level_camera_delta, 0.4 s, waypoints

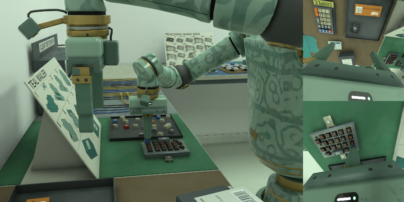R -13 359 895, -1 100 0, -99 -1 -15, 0. L -96 152 478, 0 100 0, -3 0 100, 110. Base. Camera 408, 0 27 96, 100 0 0

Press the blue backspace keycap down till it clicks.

R499506500 L500500500
